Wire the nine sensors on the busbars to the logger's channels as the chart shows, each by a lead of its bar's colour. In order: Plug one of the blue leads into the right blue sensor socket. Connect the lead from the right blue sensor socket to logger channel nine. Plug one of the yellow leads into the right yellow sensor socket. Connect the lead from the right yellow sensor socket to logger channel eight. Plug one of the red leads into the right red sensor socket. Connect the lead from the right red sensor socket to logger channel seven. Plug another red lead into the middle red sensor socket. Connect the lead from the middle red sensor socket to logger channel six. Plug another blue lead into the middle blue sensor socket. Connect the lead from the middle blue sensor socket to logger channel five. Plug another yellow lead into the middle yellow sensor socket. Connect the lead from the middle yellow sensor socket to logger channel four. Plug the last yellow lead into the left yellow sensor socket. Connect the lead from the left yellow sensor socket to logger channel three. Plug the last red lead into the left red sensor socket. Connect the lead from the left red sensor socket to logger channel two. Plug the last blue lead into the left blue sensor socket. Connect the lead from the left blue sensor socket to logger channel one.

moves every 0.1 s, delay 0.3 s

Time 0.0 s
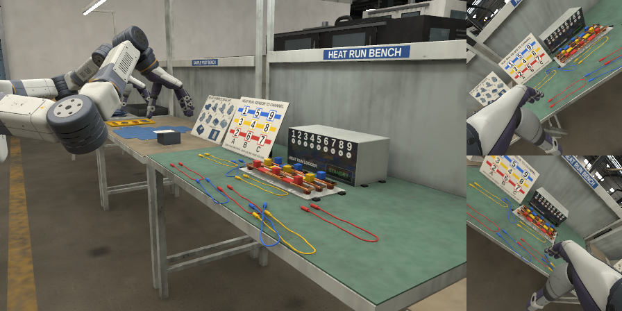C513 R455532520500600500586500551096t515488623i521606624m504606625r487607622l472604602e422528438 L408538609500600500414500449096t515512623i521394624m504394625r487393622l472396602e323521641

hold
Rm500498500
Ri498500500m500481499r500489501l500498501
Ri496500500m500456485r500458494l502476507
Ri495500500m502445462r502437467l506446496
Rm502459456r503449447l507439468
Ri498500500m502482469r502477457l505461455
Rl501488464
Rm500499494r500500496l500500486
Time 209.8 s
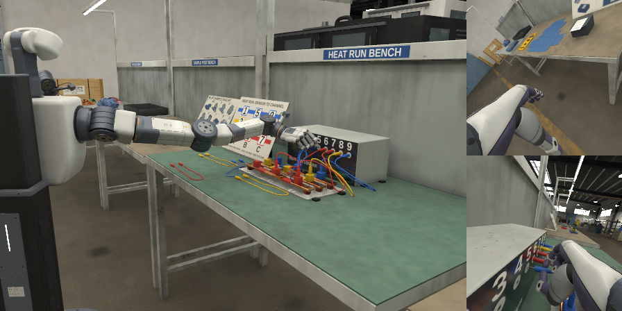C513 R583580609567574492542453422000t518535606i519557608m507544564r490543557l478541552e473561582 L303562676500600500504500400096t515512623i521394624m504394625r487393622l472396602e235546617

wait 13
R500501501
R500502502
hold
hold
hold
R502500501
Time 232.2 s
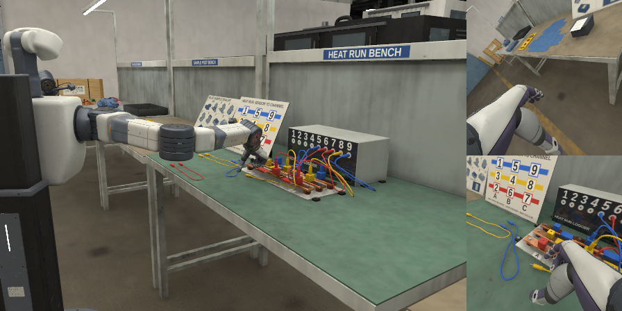C513 R516597597467588534572500570049t515503624i515590625m507543574r490540566l479539559e463550499 L303562676500600500504500400096t515512623i521394624m504394625r487393622l472396602e235546617

R497510498
R495509495
R493509494
R493508494i499496501
R493507493i498492501
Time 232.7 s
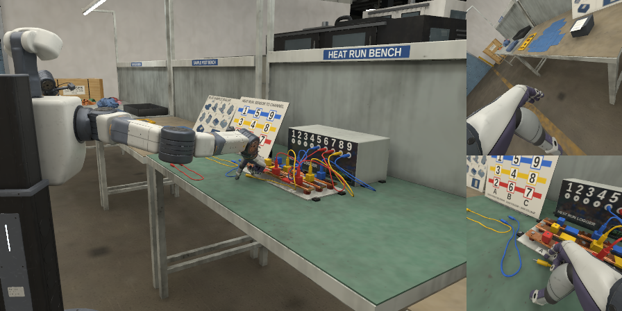C513 R514603597468588535572498569050t515503624i516593625m507543574r490540566l479539559e462552498 L303562676500600500504500400096t515512623i521394624m504394625r487393622l472396602e235546617

R493507493i498488502
R493504493i499490501
R493503494i500499500
R493503493t497498500i500501500
R494503493
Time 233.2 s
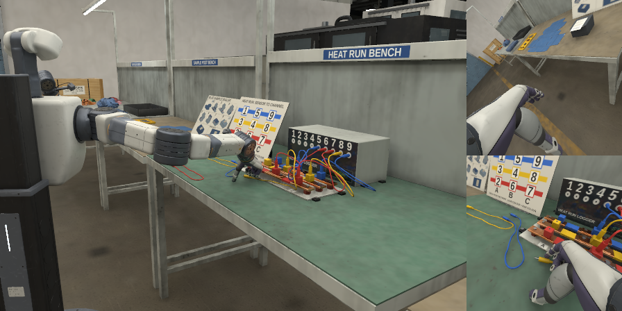C513 R511604594468588535572499569046t517505625i514589626m507543574r490540566l479539559e460552495 L303562676500600500504500400096t515512623i521394624m504394625r487393622l472396602e235546617

R496503495t496498500i500501500
R498503498
Rt495497499
Ri501499500
Rt495496499
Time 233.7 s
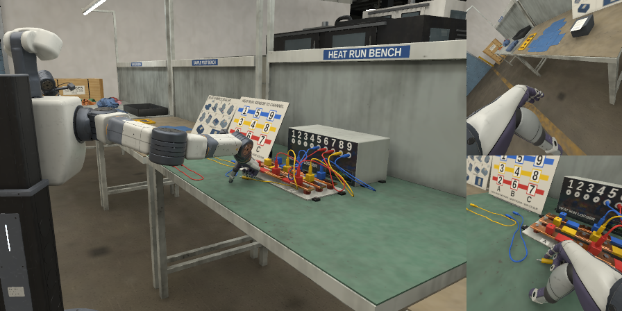C513 R509604592468588534572500569047t517505625i515591626m507543574r490540566l479539559e458552493 L303562676500600500504500400096t515512623i521394624m504394625r487393622l472396602e235546617

Rt495497499
hold
Rt494496499
R503503501500498500500t499503497i500492490
R508505503500496500500t500510489i500488482
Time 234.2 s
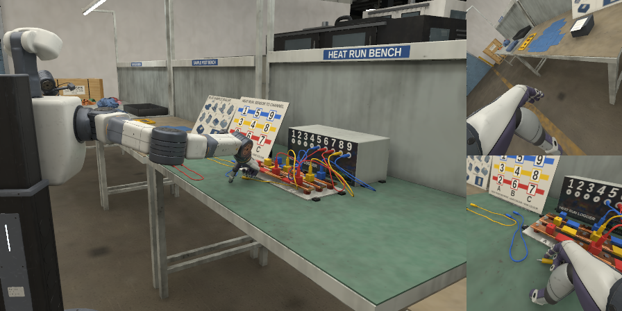C513 R508604592467588534572500569048t516504624i516591625m507543574r490540566l479539559e458552493 L303562676500600500504500400096t515512623i521394624m504394625r487393622l472396602e235546617

R513506506500495500500t500513484i500489484
R514507507500494500500t500511486i501491491
R511506507500494499500t500510492i501490498
R508504505500494499500t501510497i502488499
R505502503500494500500t501512499i501490500
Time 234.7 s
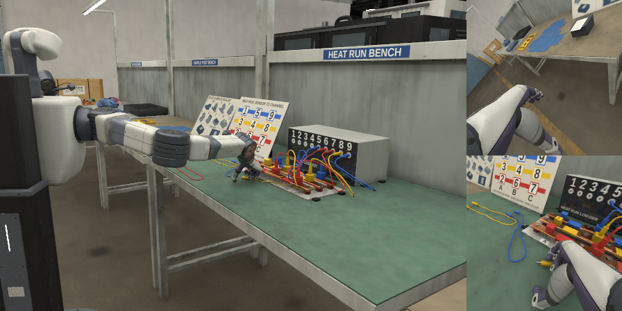C513 R512606594465588532568500573031t516514611i516577609m507543574r490540566l479539559e462555498 L303562676500600500504500400096t515512623i521394624m504394625r487393622l472396602e235546617

R504502502500494500500i501495500
R503502501500494500500i500497500
R501501501500494500500i500499500
R500501501500495500500t500496499i501496499r500500499
R500502500t500499500i500499500r499500500
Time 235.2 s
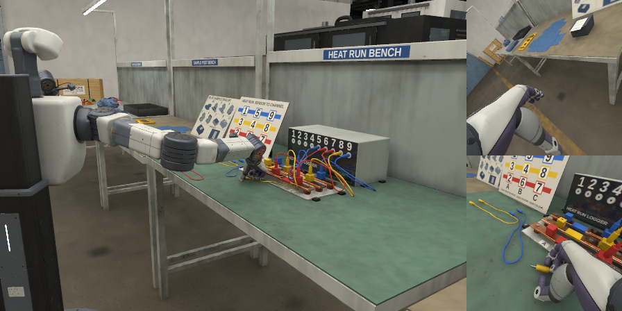C513 R515608595462588528560500580009t517529606i518564608m507543574r490540566l479539559e465558503 L303562676500600500504500400096t515512623i521394624m504394625r487393622l472396602e235546617

R500502500i500499500
R501502500t500504499i500498499m500500498r500501499l500500499
Rt501506498i501495498m500500497r500500497l501500497
Rm500500497
Rt500500501i499503501m500500502r500500502l500500502
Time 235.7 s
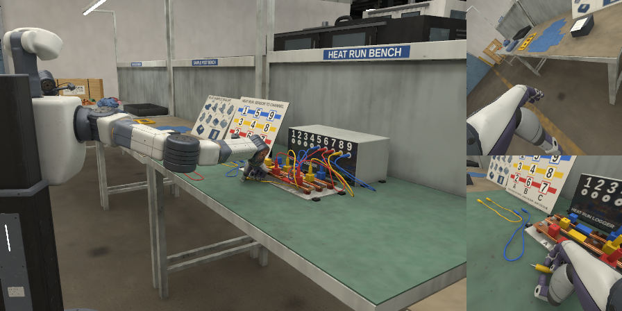C513 R515608595461588526555500583008t517529606i518561607m507543574r490540566l479539559e465559504 L303562676500600500504500400096t515512623i521394624m504394625r487393622l472396602e235546617

Ri499505502m500500502r500500502l500500502
Ri499505502m500500502
Rt499499501m500500501r500501502l500500501
Rt499504501i500496501
R502501499t500504500r500501501
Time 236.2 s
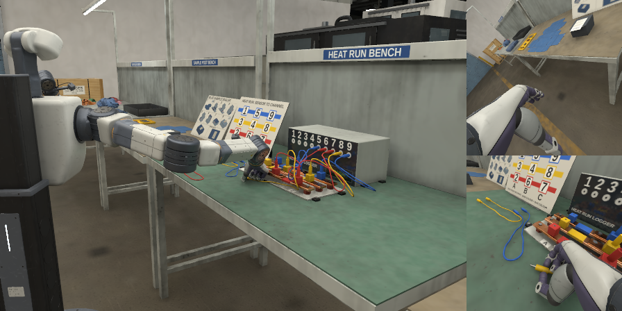C513 R515609595461588526555500583005t518532606i518561607m507543573r490539565l479539559e465559504 L303562676500600500504500400096t515512623i521394624m504394625r487393622l472396602e235546617

R503501498t500504500i501495500
Rt500501500
Rt500500499i500498498
Rt501502497i501496497m500500498r500501498l501501498
Rt501504497i501495497m500500497r500500497
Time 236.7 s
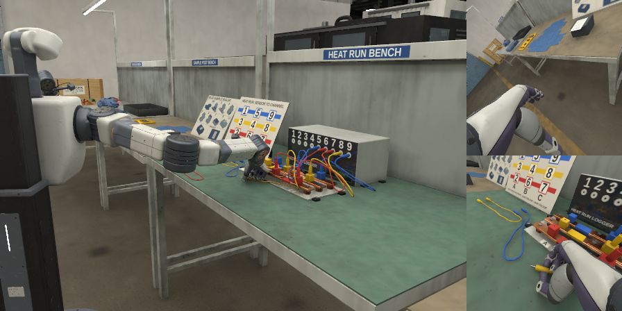C513 R515608595461588526555500583001t517535607i518559609m507543574r490540565l479539560e465559504 L303562676500600500504500400096t515512623i521394624m504394625r487393622l472396602e235546617

Rt501505498i501495498m500500497r500500497l501500497
Rm500500497r500500497l501500498
Rt500503499m500500497r500500497l500500498
Rt500501500i500498500m500500497r500500497l500500498
R500500500m500500497r500501498l500500498
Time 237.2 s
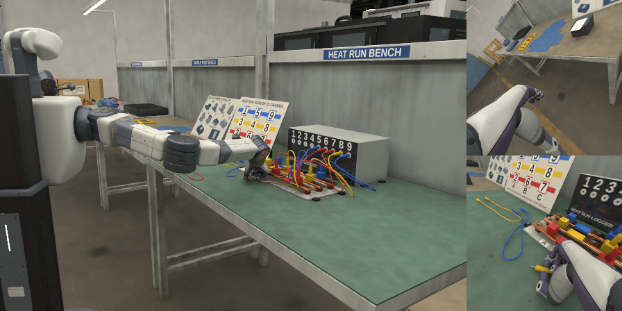C513 R516609595461588526555500583000t518535605i519557607m507543571r490540562l479539557e465559504 L303562676500600500504500400096t515512623i521394624m504394625r487393622l472396602e235546617

R500485500500503499500m500501498l500501499
R500465500500507498500m500501500r500502500
R501451499501515495500e490476482
R503446500501524491500
R508449502501530489500
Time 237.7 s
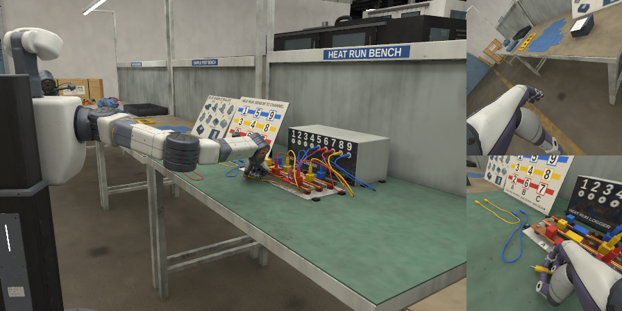C513 R516602595463589527559499581001t518534606i518557608m507544566r490541559l479540554e465556502 L303562676500600500504500400096t515512623i521394624m504394625r487393622l472396602e235546617

R512456506502531489500t500503499i501497498e491452491
R519467509503531490500e500469504
R527478512503531490500t500504498i500496498m500500499r499500499l500500499e509487513
R532486513502531490500t500505498i500496498m500500497r499501498l500501498e517501521
R536490514502532489500i501495497r500501497
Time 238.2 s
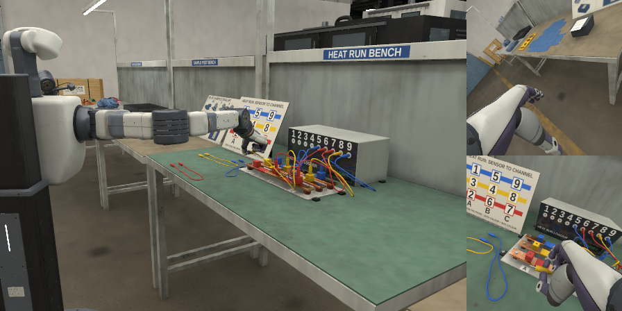C513 R523579597496592540589485543001t518534606i519557608m507544567r490542560l479541554e460536496 L303562676500600500504500400096t515512623i521394624m504394625r487393622l472396602e235546617

R537494514502533488500t501505498m500500497l500501498
R537497515502533488500t501505498m500501498
R537499515502534488500i501495498
R538501515502534489500
R539502516501534489500
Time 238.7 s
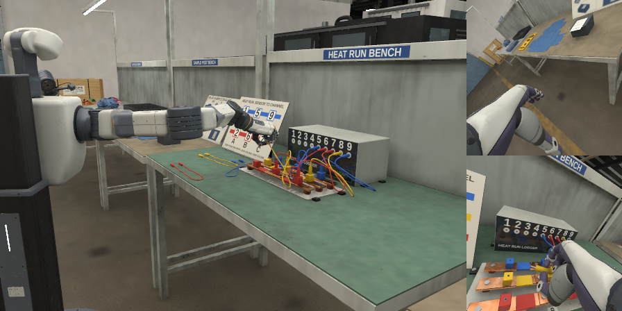C513 R539573603531588536595468496001t517535606i519556607m507544564r490543557l478542552e468537507 L303562676500600500504500400096t515512623i521394624m504394625r487393622l472396602e235546617

R541504517501533489500
R540506517501531489500
R537509515500527491500
R533510514500523493500
R527515511500517494500
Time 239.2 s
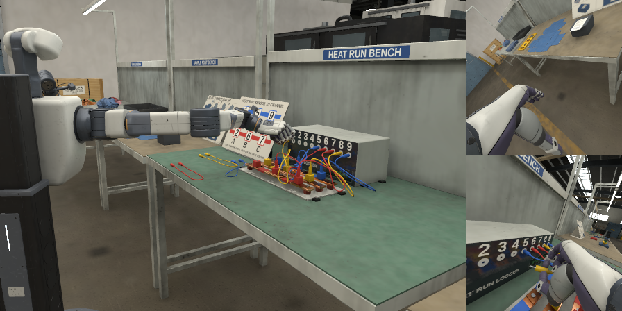C513 R563574612564576509566452443001t517535606i519556608m507545563r490543557l478542551e481543546 L303562676500600500504500400096t515512623i521394624m504394625r487393622l472396602e235546617

R521519510500512496500
R512515505500507498500
hold
R501501498i500496498r499501499
Rt501503499i500497499r499500500
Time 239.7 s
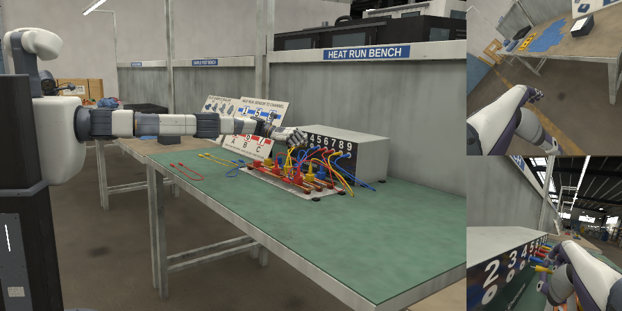C513 R576581617570571492544447428001t517535606i519556608m507545563r490543557l478542551e477551576 L303562676500600500504500400096t515512623i521394624m504394625r487393622l472396602e235546617

Ri500498499m500499502r500499501l501499501
Rm500499503r500499503l501499502
Rt500503499m500499504l501499502
hold
hold
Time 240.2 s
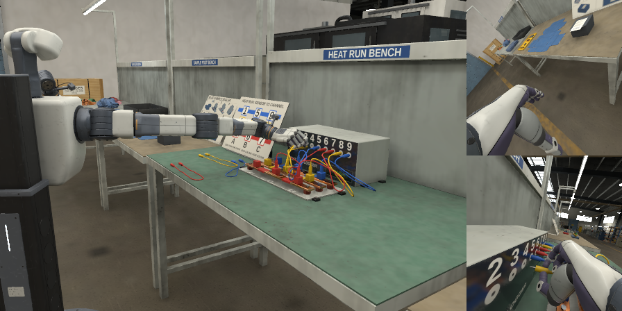C513 R576581617570570491544447427001t518535606i518557608m507544564r490542558l478541552e477551577 L303562676500600500504500400096t515512623i521394624m504394625r487393622l472396602e235546617

hold
hold
R506500503500503500500i501496498r500500501l500500501
R510500504500504500500t501504498i501495498r500499500
R507500504500503500500t501505498m500500499r500500499l500500499
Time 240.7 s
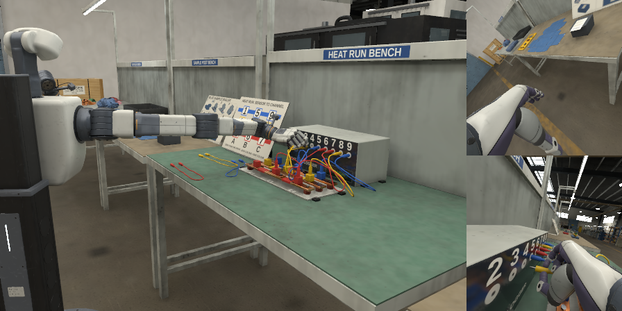C513 R576581617570570491544447427001t517535606i518557608m507544567r490542559l479541554e477551577 L303562676500600500504500400096t515512623i521394624m504394625r487393622l472396602e235546617

Rt501506497i501494497m500501498r500501498l500501498
Rt501505498i501495498m500500497r500501498
Rt501504498i501496498m500501498
hold
hold
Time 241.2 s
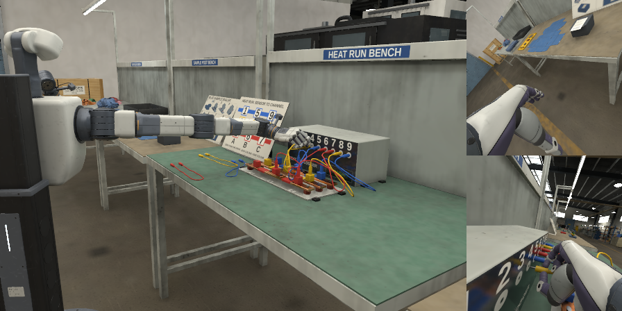C513 R579581618570571488541447425001t517535606i519556608m507544565r490542558l478541553e473553587 L303562676500600500504500400096t515512623i521394624m504394625r487393622l472396602e235546617

hold
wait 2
R501501500
R502501501
R503500502
R503500503
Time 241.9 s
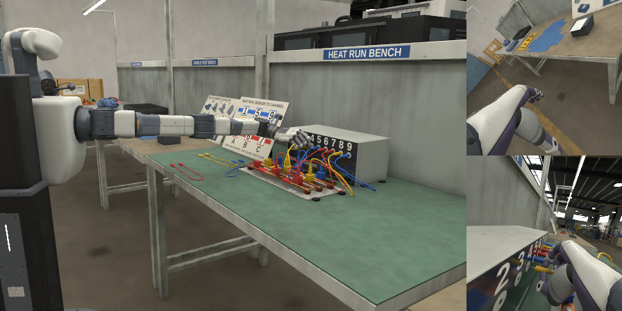C513 R579581618570571488541447425001t517535606i519556608m507545564r490542557l478542552e472553587 L303562676500600500504500400096t515512623i521394624m504394625r487393622l472396602e235546617

R502500503
Re488502519
R500499501
R499500501t500505498i500495497e493502511
R499500501e491504514
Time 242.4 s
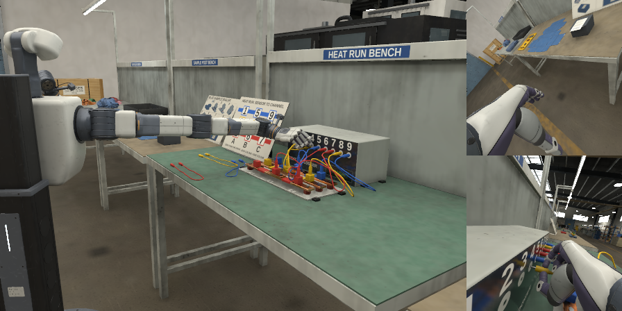C513 R580581618570571488541447425001t517535606i519556608m507545564r490542557l478542552e468554596 L303562676500600500504500400096t515512623i521394624m504394625r487393622l472396602e235545617

Re492503513
R499498501500500499500t501505498
hold
Rt501504498
hold
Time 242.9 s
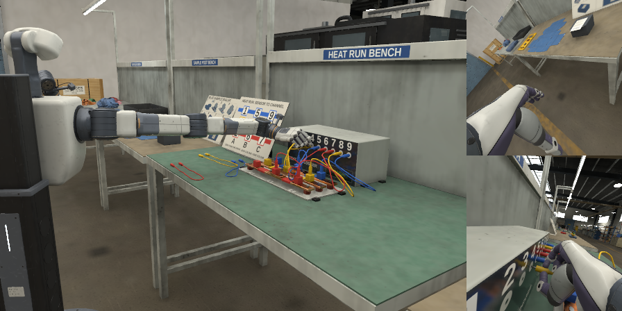C513 R580580619570570488540447425001t517535606i518556608m507545564r490542557l478542552e464555601 L303562676500600500504500400096t515512623i521394624m504394625r487393622l472396602e235545617

hold
R501500500t500505498
R503500501501499498500t501509496i502491495m500499501
Rt501512494i502489493m500499500
Rt502513493i503487492m500500499r500501499l501500499
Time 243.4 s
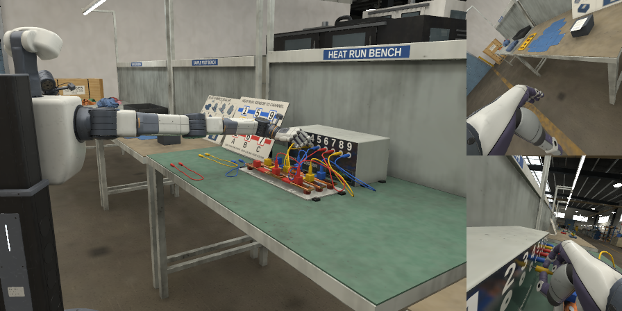C513 R579581619570570488540447425001t517535606i518556608m507545564r490542557l478542552e465555600 L303562676500600500504500400096t515512623i521394624m504394625r487393622l472396602e235545617

Rt503516491i503485490
Rt503518490i504483489
Rt503520488i504481487r500500499l500500499
Rt504522485i505479484
Rt504521487i505480486m500500499e506497492
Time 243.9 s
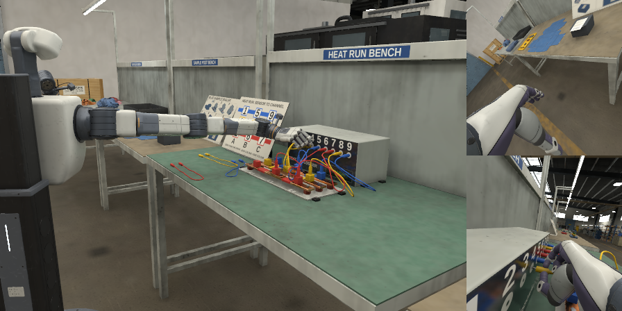C513 R580580619572569489540447425000t517535606i519556608m507545563r490543557l479542552e465555600 L303562676500600500504500400096t515512623i521394624m504394625r487393622l472396602e235545617

Rt503516490i504484489e515492477
R497501498t502514493i503486492
R492501496t502512494i503488493
R491500494t501510495i502489494
R494499496t501509495i502491494
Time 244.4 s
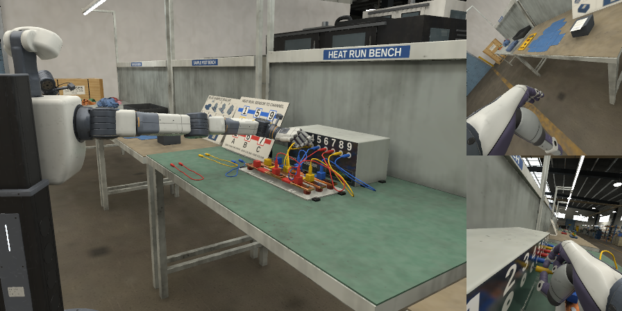C513 R580580619572569489540447425000t517536606i518556609m507545563r490543556l478542551e470552593 L303562676500600500504500400096t515512623i521394624m504394625r487393622l472396602e235545617

Rt501507497i502492496
Rt501504498i501495497
Ri501496498m500500502r500500501l500500501
Rt500504498m500500503r500499502l501499502
hold
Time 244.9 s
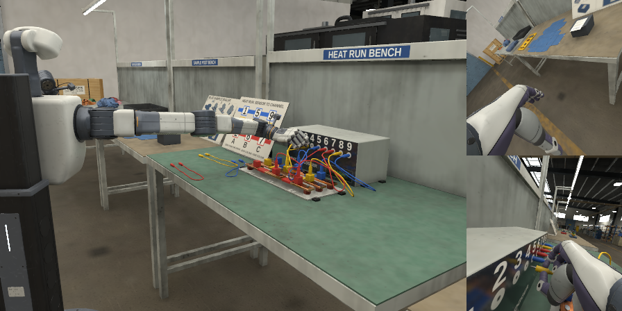C513 R577580618572569489540447425000t517535607i519556609m507545562r490543556l478542551e474550583 L303562676500600500504500400096t515512623i521394624m504394625r487393622l472396602e235545617

Rm500499502r500499502l501499502
Rm500499502
Rt501504498
R502501501t501505498i500495497
R504501502501500499500m500501499r500501499l500501499
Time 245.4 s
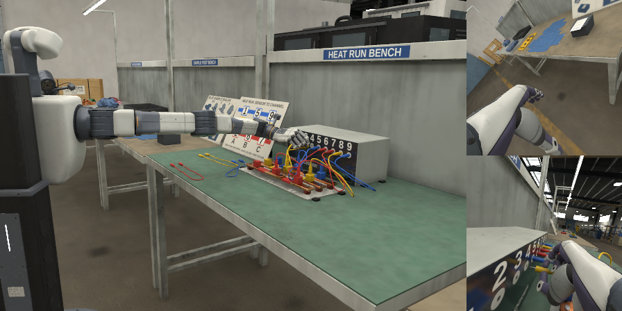C513 R577580618572569489540447425000t517535607i519556609m507544566r490542558l479540553e474550583 L303562676500600500504500400096t515512623i521394624m504394625r487393622l472396602e235545617

R503501502i501495497
Rm500501498
hold
hold
hold
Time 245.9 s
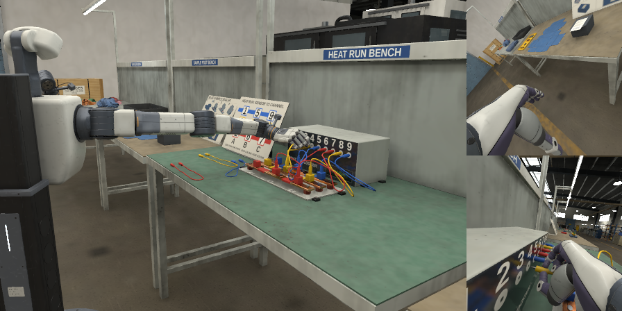C513 R578581618572568490540447425000t517535607i518556609m507545566r490542558l478541553e473551586 L303562676500600500504500400096t515512623i521394624m504394625r487393622l472396602e235545617

hold
R501500500
R502500500
R502500501
R502500502
R503499502
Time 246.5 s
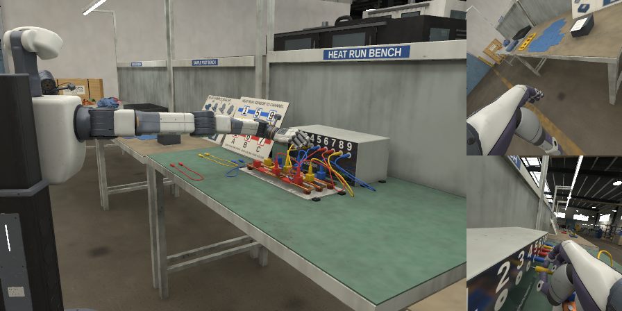C513 R579581618572568490540447425001t517535607i519556609m507545565r490542558l478541553e473551586 L303562676500600500504500400096t515512623i521394624m504394625r487393622l472396602e235545617

R503499502
R502499503
R501499503
Rr499500499
Rt501506497i501493496m500500499l500500499
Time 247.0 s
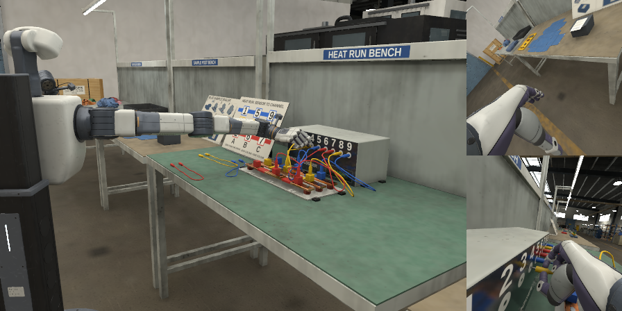C513 R580580619572569490540447425001t517535607i519556609m507545565r490542558l478541553e470552592 L303562676500600500504500400096t515512623i521394624m504394625r487393622l472396602e235545617

Rt501507497r500501498
Rt502508496i502492495m500500498
Rt502509496i502491495
R501500501501499498500t503515492i503485491m499500500r500500501
R503501503502497495500t504523485i504479484
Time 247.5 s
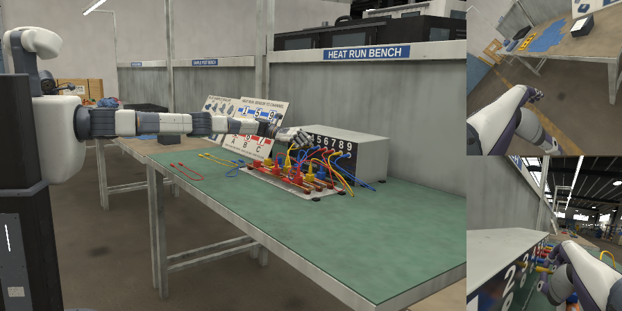C513 R580580619572569490540447425000t517535606i518556609m507545564r490543557l478541552e469552593 L303562676500600500504500400096t515512623i521394624m504394625r487393622l472396602e235545617

R504502503504495492500t504525483i505477482m500500501r499500500
R504502503505493491500
R504502503505494492500i506476481m500500499r500500499
R504501504505495495500l500501499
R505501505505497498500
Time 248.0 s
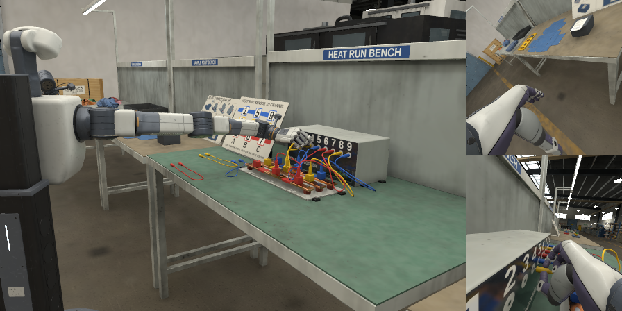C513 R581580620578563496539447424000t516536607i518557609m506545564r490543557l478541552e474552585 L303562676500600500504500400096t515512623i521394624m504394625r487393622l472396602e235545617

R505501505505498501500
R505502504506499503500
R504502504506499503500
R504502504506499503500
R505502504506499504500
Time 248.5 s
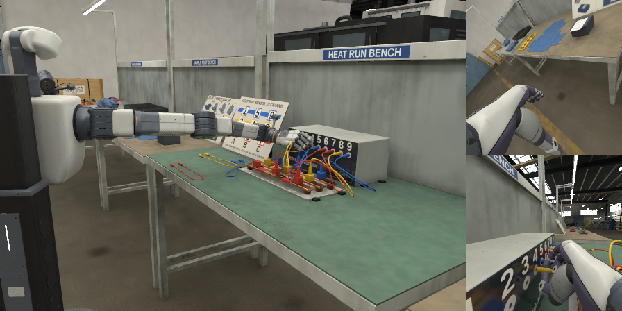C513 R582580621581559505540452422000t514537606i518557610m506545563r490543556l478542551e475551581 L303562676500600500504500400096t515512623i521394624m504394625r487393622l472396602e235545617

R505502504505499503500
R505502504504499503500
R503502503503500502500
R503501503
R503502503501500501500
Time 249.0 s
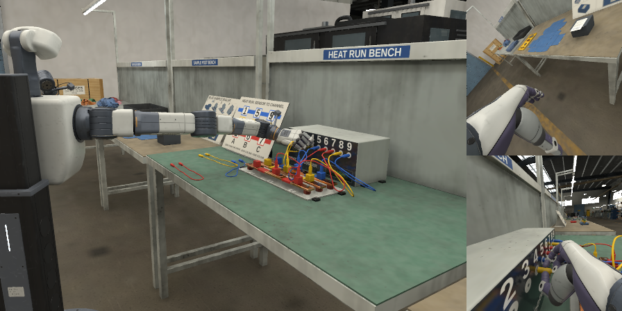C513 R583580622578562512543462418000t514537606i518557610m506545563r490543556l478542551e475550581 L303562676500600500504500400096t515512623i521394624m504394625r487393622l472396602e235545617

R503502504
hold
R504502504500499500500
hold
hold
